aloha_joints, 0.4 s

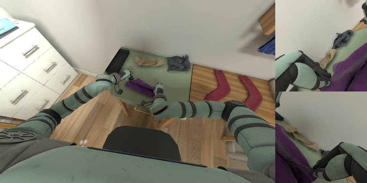R joints 52 35 -82 123 26 -125 149, 432 -56 829, 47 8 -88, 87 -19 45, 0, tips 12 34 105, 17 42 105, 3 42 105. L joints 24 42 -33 118 37 -47 43, 485 104 844, 30 -33 -89, -79 43 -43, 0, tips 13 -32 105, 21 -40 105, 4 -39 105. Torso joints 228. Base. Camera 137 11 1333, 46 8 -88, 13 -99 -2
[0.411, 0.740, -0.584, 2.061, 0.646, -0.829, 0.746, 0.00, 0.013, -0.032, 0.105, 0.021, -0.040, 0.105, 0.004, -0.039, 0.105, 0.915, 0.603, -1.428, 2.148, 0.460, -2.177, 2.607, 0.00, 0.012, 0.034, 0.105, 0.017, 0.042, 0.105, 0.003, 0.042, 0.105, 0.228, 0.000, 0.000, 0.000]

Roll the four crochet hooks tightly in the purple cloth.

[0.284, 0.754, -0.551, 2.089, 0.537, -0.670, 0.691, 0.00, 0.014, -0.049, 0.099, 0.017, -0.030, 0.100, 0.004, -0.034, 0.103, 0.854, 0.562, -1.464, 2.132, 0.331, -2.213, 2.588, 0.00, 0.015, 0.056, 0.095, 0.016, 0.029, 0.099, 0.004, 0.036, 0.102, 0.228, 0.000, 0.000, 0.000]
